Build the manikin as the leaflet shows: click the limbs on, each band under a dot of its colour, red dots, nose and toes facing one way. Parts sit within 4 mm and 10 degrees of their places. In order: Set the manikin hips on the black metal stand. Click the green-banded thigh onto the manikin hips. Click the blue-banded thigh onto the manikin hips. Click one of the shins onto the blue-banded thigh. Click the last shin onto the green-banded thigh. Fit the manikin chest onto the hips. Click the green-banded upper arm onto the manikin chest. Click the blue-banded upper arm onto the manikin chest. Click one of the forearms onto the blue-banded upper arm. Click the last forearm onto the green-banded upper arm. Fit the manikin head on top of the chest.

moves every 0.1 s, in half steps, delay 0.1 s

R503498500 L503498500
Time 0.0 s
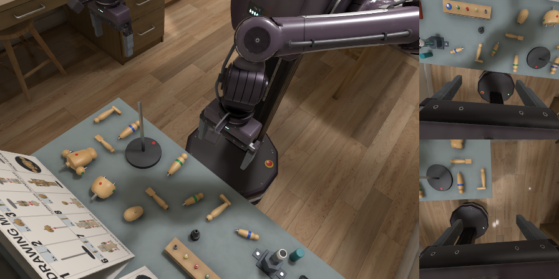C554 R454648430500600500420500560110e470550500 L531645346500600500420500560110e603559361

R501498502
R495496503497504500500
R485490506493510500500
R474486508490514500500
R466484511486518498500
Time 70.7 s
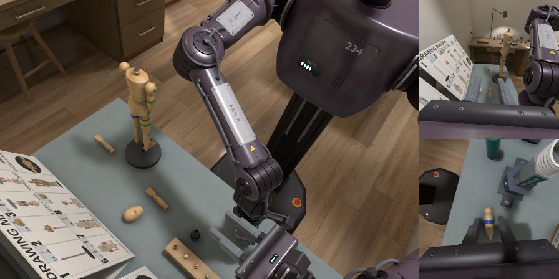C554 R559704317520598494472500404036e512606381 L526634300430525567569500573034e641617297

hold
R500498503
hold
hold
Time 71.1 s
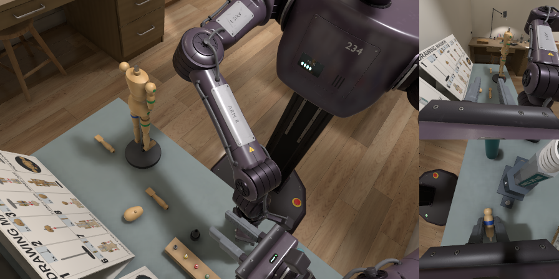C554 R558705317520598494472500404018e512606381 L526634300430525567569500573034e641617297

R501494504
R501472504
R497446507499500498500
R489422522494498492500
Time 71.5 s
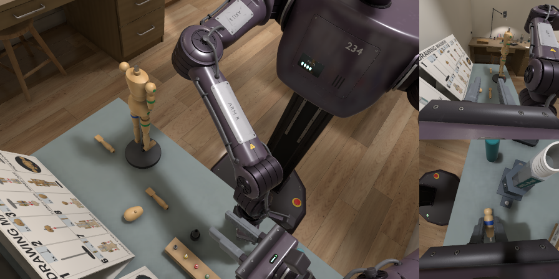C554 R558698317520598494472500404017e510603382 L526634300430525567569500573034e641617297

R483408541489498484500
R477402555484502474500
R476398563483504468500e414482618
R475398566480506465500e427488634
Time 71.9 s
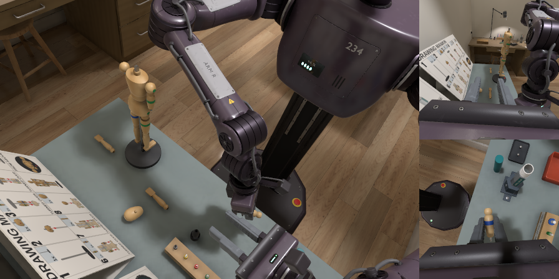C554 R554677328537591482470494405017e492597403 L526634300430525567569500573034e641617297

R478396566481508462500
R481398567481510459500
R480400565480512458500
R481408560481512459500
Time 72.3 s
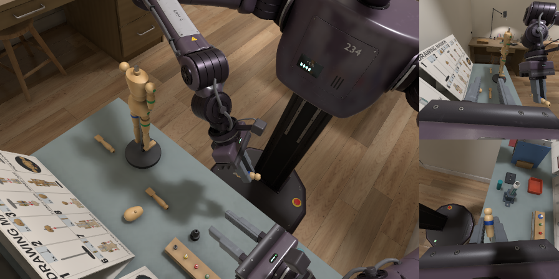C554 R549655342559573466460489409017e482599437 L526634300430525566569500573034e641617297

R482416554483512465500e504508624
R484430543486508473500e509500596
R488444535491504480500
R491458526495502486500
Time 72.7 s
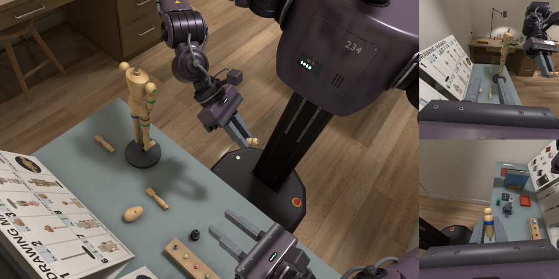C554 R545639352570555454452490413017e484600460 L526634300430525566569500573034e641617297

R493468517495502493500
R498482511
R501494504500500500500
hold
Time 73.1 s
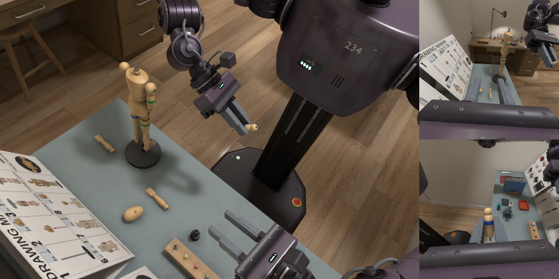C554 R543635354571552453451490414018e485600465 L526634300430525567569500573034e641617297

hold
hold
hold
R504498502
R506500501
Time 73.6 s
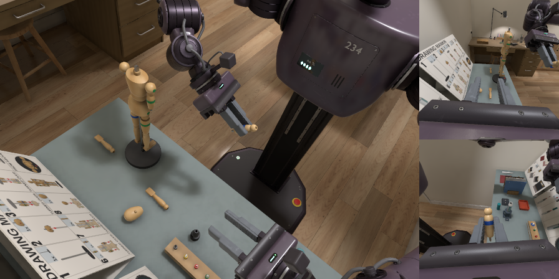C554 R543635354571553453451490414018e485600465 L526634300430525566569500573034e641617297

R503500500
hold
hold
hold
B499497500
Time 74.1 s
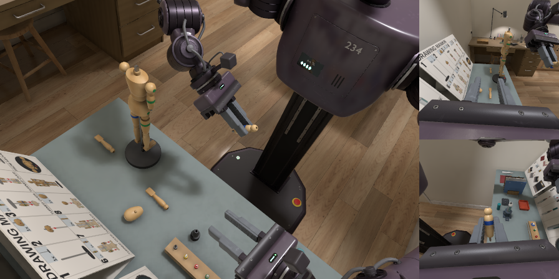C554 R543635354571553453451490414018e485600464 L526634300430525566569500573034e641617297

B496488501
B491476503
B486465504
B483455504
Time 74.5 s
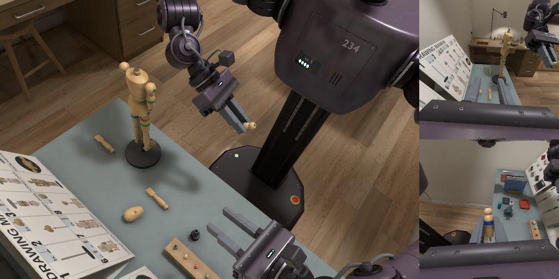C554 R541635359571553454451490413018e480600473 L524634305429525566568500573034e637617306

B480448505
B479444505
B479443505
B480445506
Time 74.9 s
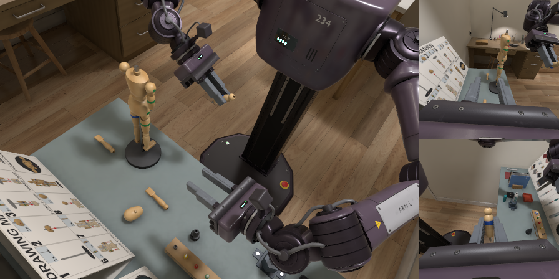C554 R528635381572553454452490413018e465600493 L512634327428525565567500574034e625617329

B481450506
B484458504
B487467503
B491478502
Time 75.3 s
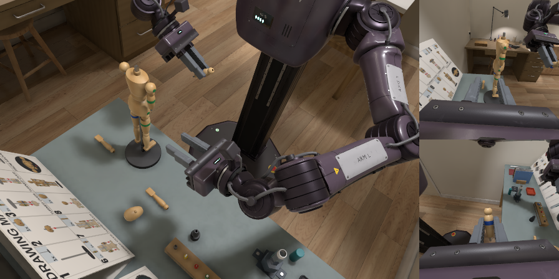C554 R517635400573552455454490412018e454600508 L501634346427525564566500575034e616617347

B496490501
hold
hold
hold
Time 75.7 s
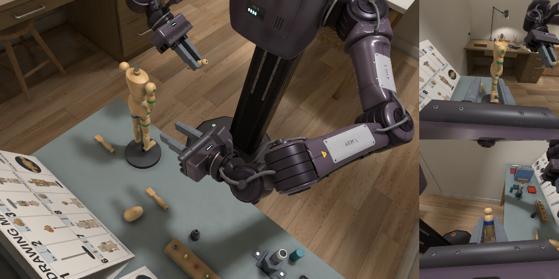C554 R515635403573553456454490412018e452600510 L500634348427525564566500575034e615616350

hold
hold
hold
hold
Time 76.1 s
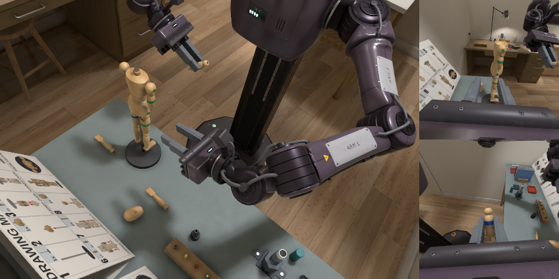C554 R515635403573553456454490412018e453600511 L500634348427525564566500575034e615617350

hold
hold
R489484495495500493500 L495476506499494498467
R470470489490502482500 L485454513498486497500
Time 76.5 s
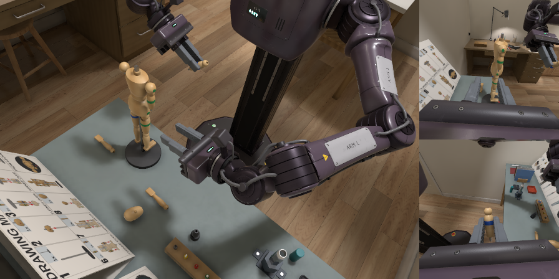C554 R515634402573552456454490412018e453600511 L500633348427525563565500576034e616617350

R446482482484502470500 L467444526497474492500
R423502473481500459500 L449438535495464489500
R402512471481502455500 L437436546494458492500
R393516472481506455500 L430440554494456495500
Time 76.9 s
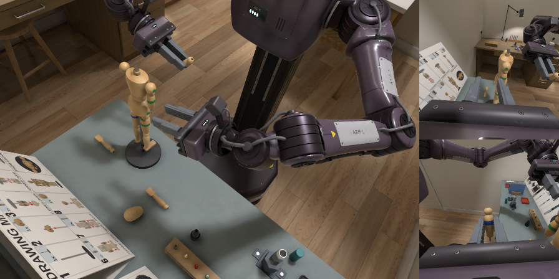C554 R501632397583526450451491413018e453605512 L491620354417532545547499588018e616619350

R394516477481510455500 L431446562497458500500
R397514479481514459500 L434450570498462504500
R407512479482516464500 L442462577499466508500e441502507
R425510479483518468500 L451474580499470513500e446510511
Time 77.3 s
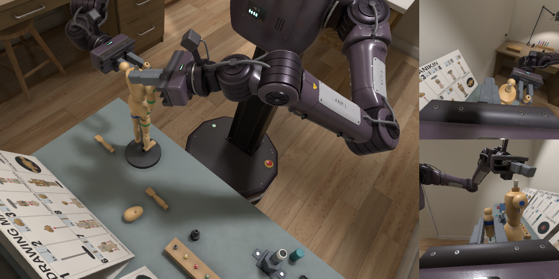C554 R476636391581492443442497418018e454617507 L475609369407533517518501598000e605620351

R462506473488516476500 L467494574500474514500e457526515
R500502466494510487500 L483514563502478513500e471536518
R522496468 L496534537504486509500e493536515
R526496477499502498500 L504546512e510532510
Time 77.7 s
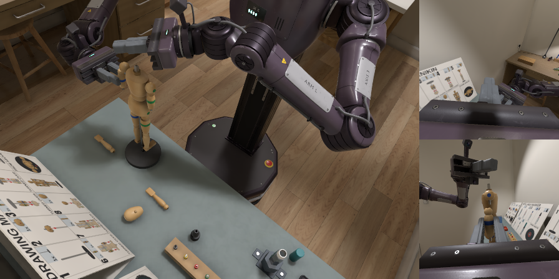C554 R470638385574476437435499424018e455626503 L467610384403524500500501600000e599626354

R518498487 L504542502500498503500
L503530500
L501516502
hold
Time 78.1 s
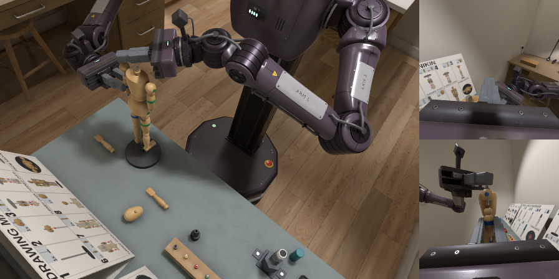C554 R472637383573475437434500424018e456627502 L468618384403522498498500600000e601631356

hold
hold
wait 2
R504496499 L504498499
L505498497
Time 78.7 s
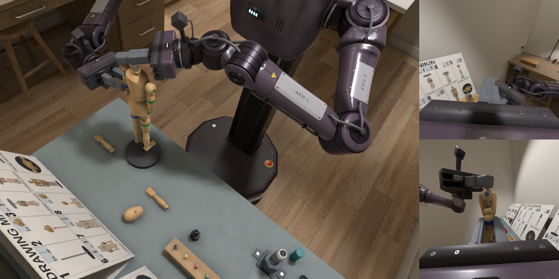C554 R472637383573475437434500424018e456627502 L467619384403522498498500600000e601631356

hold
hold
hold
L502498503
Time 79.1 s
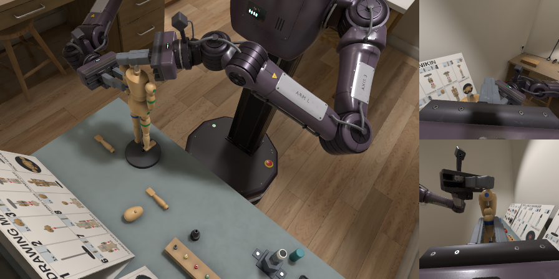C554 R472637383573475437434500424018e456627502 L468619384403522498498500600000e602631356

R501494502501500502500 L503500505
R501492502 L502500503499500498500
R504490502 L504500502
R504490502 L504500499
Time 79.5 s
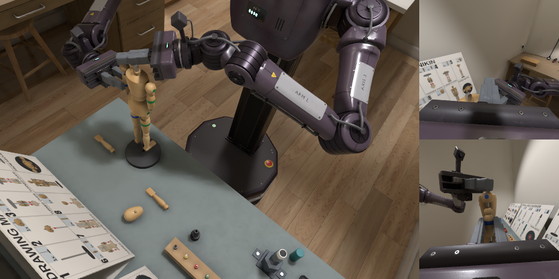C554 R472636383573476437435500424018e455626503 L467619385403523498498501600000e601631356

R504488502 L504502499
R503486500499500498500 L503502500
R503486500 L503504500
R504488502 L503508500
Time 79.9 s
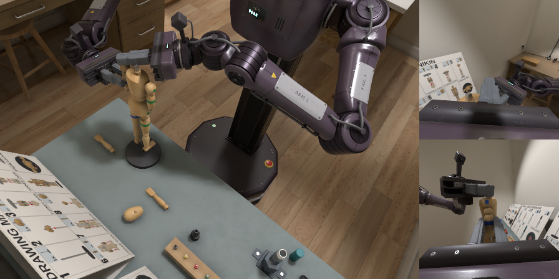C554 R472634383573475437435500424018e455626503 L467619384403523498498501600000e601631356

R503486500 L504512499
R503484500 L504514499
R503482500 L504518499
hold
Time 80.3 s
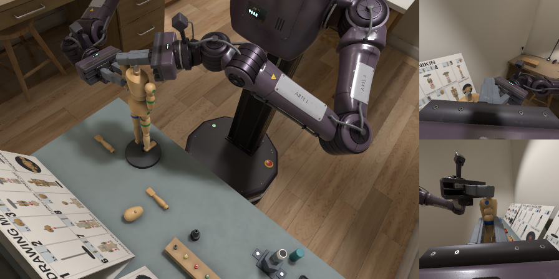C554 R472633383573477436435501424018e455625504 L468619384402521498498500600000e602632356

L504520502
hold
R504486499
hold
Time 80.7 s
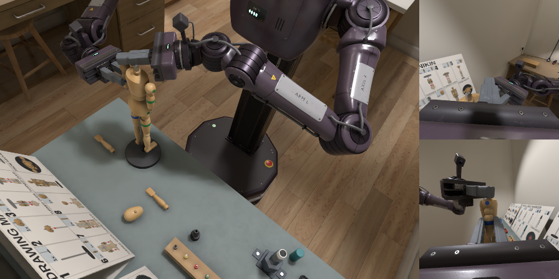C554 R472633383574477436435500424018e455625504 L468619384402520498498500600000e602632356

hold
R504492499 L504516502
R504496499 L504510502
R504500499 L503504500
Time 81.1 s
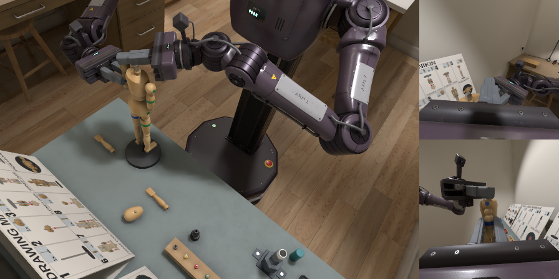C554 R472632383574476437435499424018e455625504 L468619384402521498498501600000e602631356

R503504500499500498516 L503498500
R503506500
hold
hold
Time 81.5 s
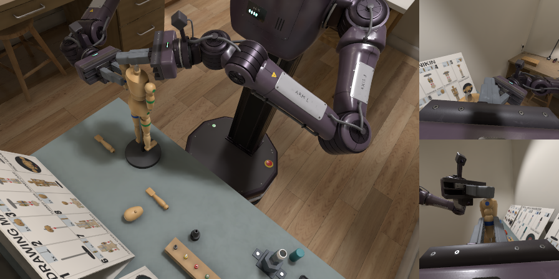C554 R472633383573475437435499424018e455625503 L468619384403523498498501600000e601631356

hold
hold
R501502504
R487506516
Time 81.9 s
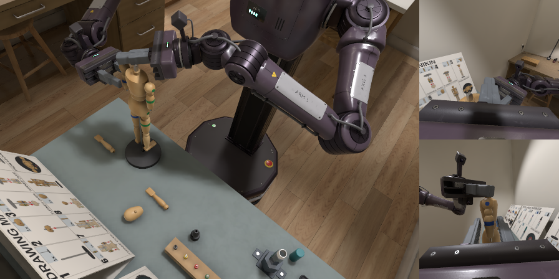C554 R472633384573475437435499424034e455626503 L468619384403523498498501600000e601631356

R471512528502502503500
R464528525511506512500
R465542517519510523500
R471554503528512534500
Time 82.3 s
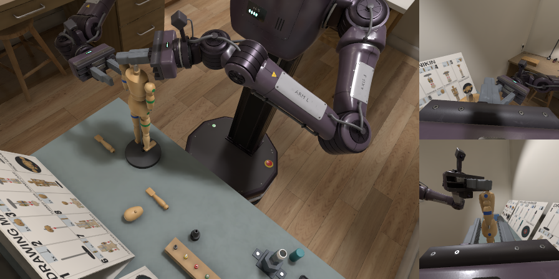C554 R464640388572487432431499427034e455620507 L467619384403523498498501600000e601631356

R478564493535514539500
R479570488539514541500 L504498499
R478574489541512542500e483450473
R476574490541506542500
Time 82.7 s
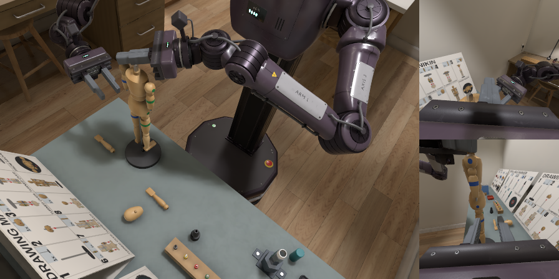C554 R458656386563528427425497434034e452609506 L468618384403523498498501600000e601631356

R474574491543502541500
R477574494545500540500
R478570496543496538500
R481562497542492536500
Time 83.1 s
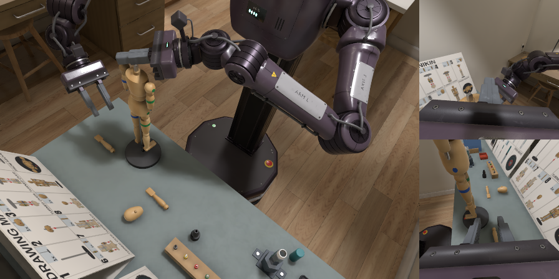C554 R452673385549567444427496432034e450602492 L468619384403523498498501600000e601631356

R483554497541490535500
R489548498537490533500
R495542496531492527500
R501540494524492520500
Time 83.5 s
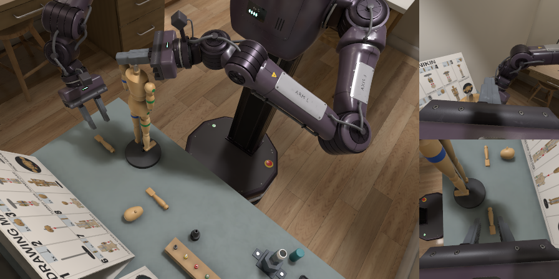C554 R448684384533589469432499426034e452596474 L468619384403523498498501600000e601631356

R505540494517494515500
R510534493510498510500
R511526495
R508514497
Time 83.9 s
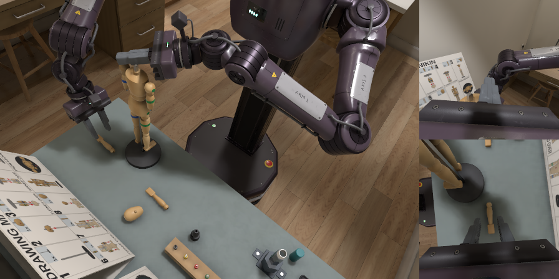C554 R450692382527594477435500424034e454598466 L468619384403523498498501600000e601631356

hold
hold
hold
R509518496
R513536491499498498500
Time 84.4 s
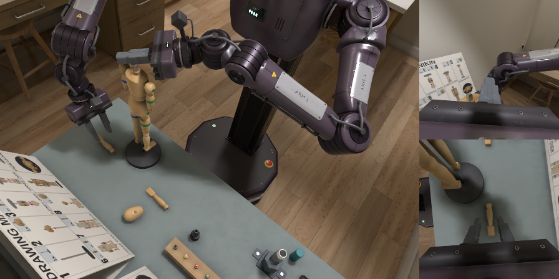C554 R450693382527594477435500424034e455599465 L468618384403523498498501600000e601631356

R514540488
R513536491e512516475
R513528494
R509518496500500500467
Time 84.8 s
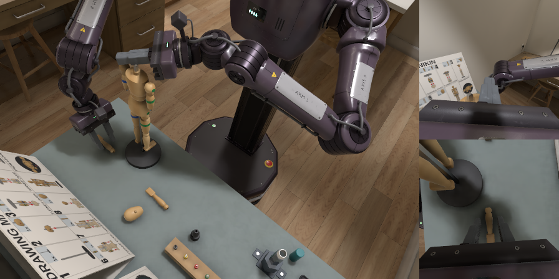C554 R452702379528593477435501424034e456603461 L468618384403523498498501600000e601631356

R506510498
hold
hold
hold
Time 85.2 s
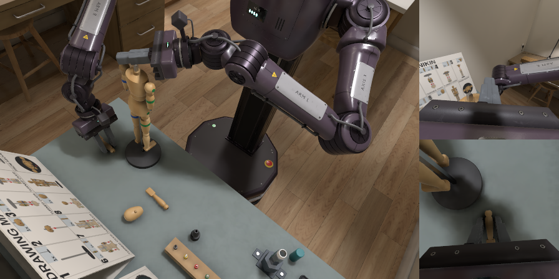C554 R453704379528593477435501424015e457604460 L468619384403523498498501600000e601631356

hold
R502494503
R502472503
R504450502497502500500
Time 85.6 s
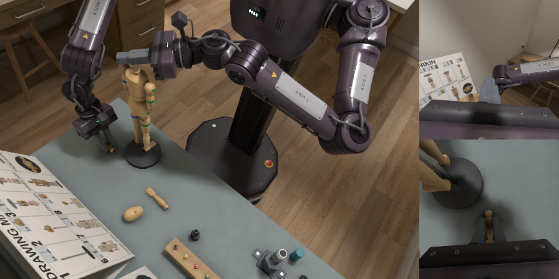C554 R453702379528593477435501424014e456603461 L468619384403523498498501600000e601631356

R506442505485504486500
R508442511475506471500
R512444514466508462500
R518444512460508457500
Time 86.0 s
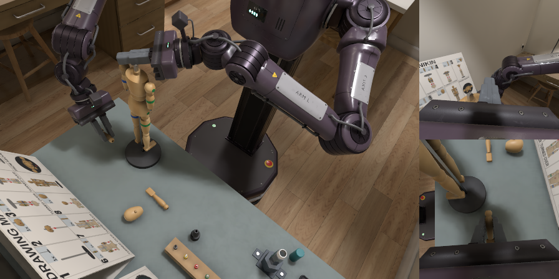C554 R455689381542581460432500427014e451603476 L468618384403523498498501600000e601631356

R521442510459508455500
R523436508459506455500
R526430509458504456500
R528426509458504456500
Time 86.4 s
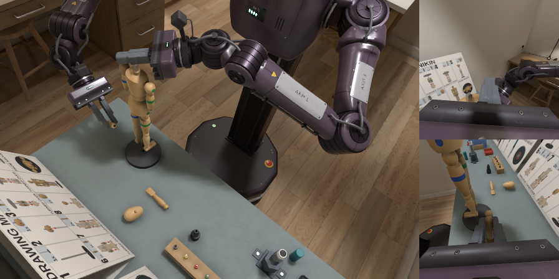C554 R459675382562547437428501430014e451611493 L468618384403523498498501600000e601631356

R528424509458502456500
R525424512458498456500
R521430517459494458500
R518438519461492461500
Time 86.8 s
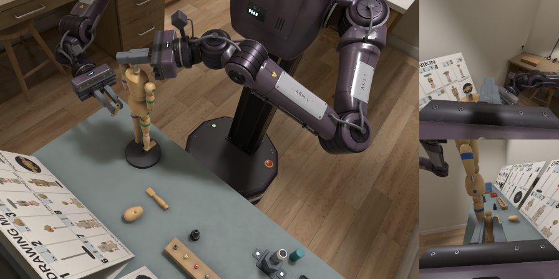C554 R464659385571504430430502429014e454621502 L468618384403523498498501600000e601631356

R513450518463492465500
R510464515467492470500
R520480501478494479500
R530492487489498488500
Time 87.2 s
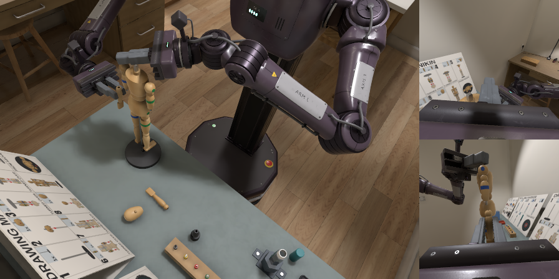C554 R466651388573473437434500425014e458633501 L468619384403523498498501600000e601631356

R532496480
R528498481499500498500
R516498489
hold
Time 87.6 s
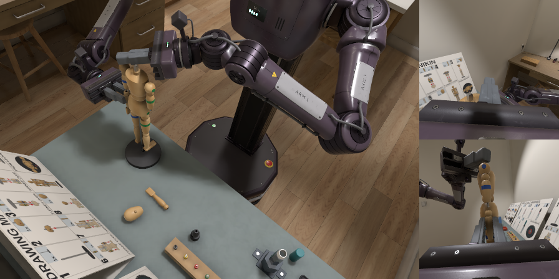C554 R471651384572470437435501424014e460636499 L468618384403523498498501600000e601631356

hold
R504498502
hold
hold
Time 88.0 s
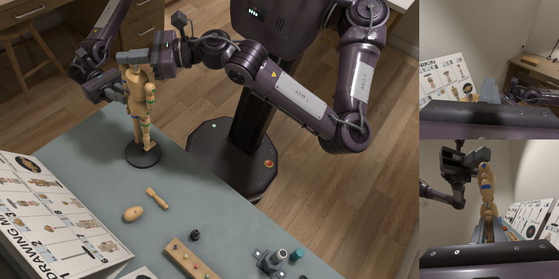C554 R471651384572470437434501424014e460636500 L468618384403523498498501600000e601631356

R504496499500500503500 L503498500501500502500
R506494498498502504500 L503500500
R504490499
R503490500 L504500499
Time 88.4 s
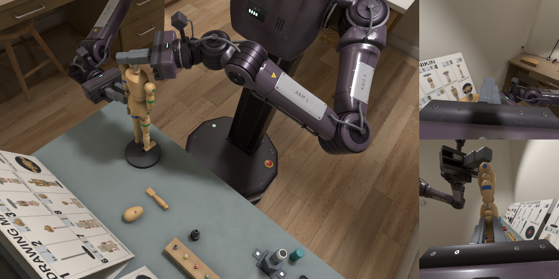C554 R472650384572471437434499425014e459635500 L467619384403523498498500600000e601631356

R503488500
R504488499 L503500500
R506488501 L503502500
R504486502 L503506500
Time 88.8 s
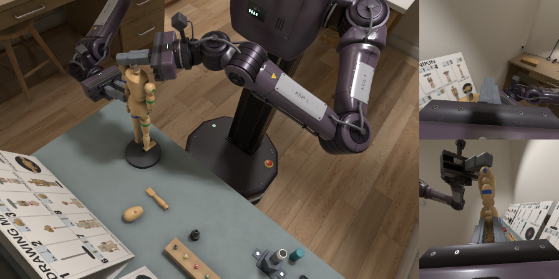C554 R472647384572471437434499425014e459635500 L467619384403522498498500600000e601631356

R503488500 L504508502
R503486500 L504510499
R503484500 L504514499
R504482499 L503518500
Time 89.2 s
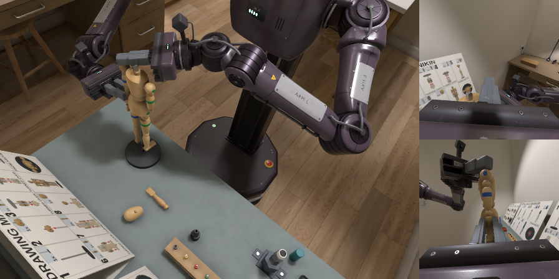C554 R472647384572472436434499425014e459634501 L468619384402521498498500600000e602632356

hold
hold
hold
R504486499
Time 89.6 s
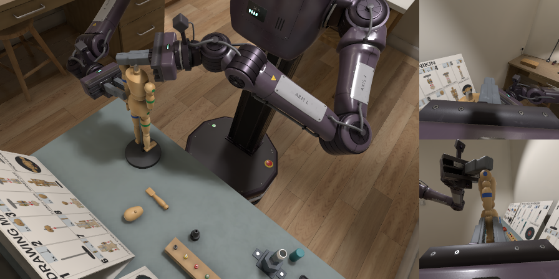C554 R472646384572472436434499425014e459634501 L467619384402520498498500600000e602632356

hold
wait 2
R504492499 L504516502
R504496499 L504510502
R504500499 L503504500
